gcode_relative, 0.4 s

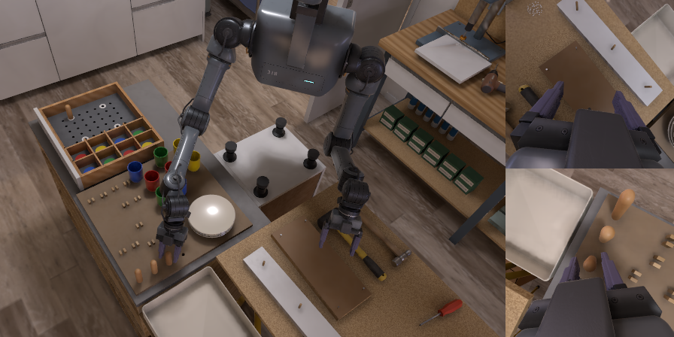R 672 -266 68, 43 -1 -90, -3 -100 0, 43. L 559 280 215, 50 0 -87, 0 -100 0, 94. Camera 1307 22 1443, -63 -5 -78, -22 97 11

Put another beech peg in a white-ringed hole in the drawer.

T1 G91 G1 X0.0 Y-0.3 Z-0.3 A0.0 B0.0 C0.0 S2.8
